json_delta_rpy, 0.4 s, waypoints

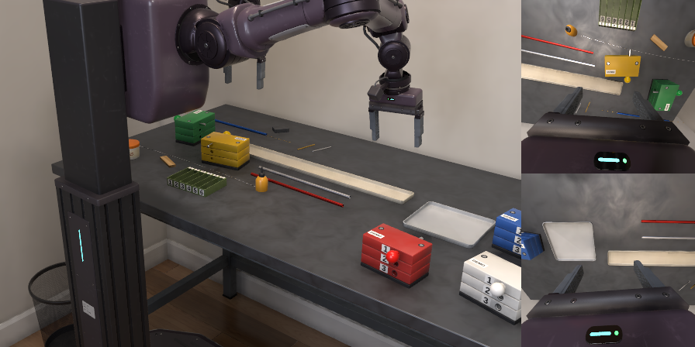R 402 -458 992, 15 -4 -99, -10 99 -6, 94. L 395 10 1042, -1 0 -100, -14 99 1, 93. Base. Camera -856 -1112 1502, 70 59 -40, 65 -76 1

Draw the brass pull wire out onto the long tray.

{"right": {"position": {"x": 46.9, "y": 51.4, "z": -1.0}, "rotation": {"roll": -8.3, "pitch": -15.8, "yaw": 12.9}, "grip": 0.74}, "left": {"position": {"x": 42.0, "y": 75.0, "z": -23.4}, "rotation": {"roll": -0.1, "pitch": -0.1, "yaw": 16.6}, "grip": 0.72}, "base": {"forward": -0.1, "left": 0.1, "turn_left": 0.0}}
